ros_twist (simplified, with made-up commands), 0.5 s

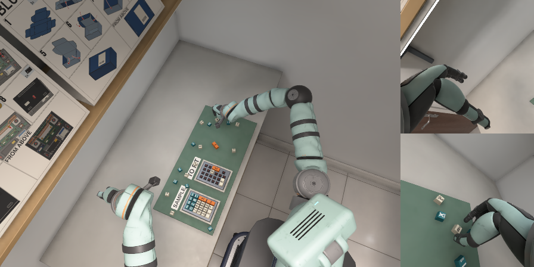R 499 -520 896, 0 1 -100, 80 -60 0, 18, tips 13 18 105, 13 61 105, 6 37 62. L 568 70 1301, 0 0 -100, -100 0 0, 81, tips 13 10 103, 18 -89 104, 3 -90 105. Base. Camera 262 160 2113, 20 -41 -89, -92 -40 -3

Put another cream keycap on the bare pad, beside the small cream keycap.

right_twist: {linear: {x: 0.003, y: -0.011, z: -0.008}, angular: {x: 0.00, y: 0.01, z: -0.03}}
right_gripper: {position: 0.018}
right_thumb: {thumb_x: 0.000, thumb_y: 0.000, thumb_z: 0.000}
right_index: {index_x: 0.000, index_y: 0.000, index_z: 0.000}
right_middle: {middle_x: 0.000, middle_y: 0.000, middle_z: 0.000}
left_twist: {linear: {x: -0.001, y: 0.001, z: 0.000}, angular: {x: 0.00, y: 0.00, z: 0.00}}
left_gripper: {position: 0.081}
left_thumb: {thumb_x: 0.000, thumb_y: 0.000, thumb_z: 0.000}
left_index: {index_x: 0.000, index_y: 0.000, index_z: 0.000}
left_middle: {middle_x: 0.000, middle_y: 0.000, middle_z: 0.000}
cmd_vel: {linear: {x: 0.000, y: 0.000}, angular: {z: 0.000}}
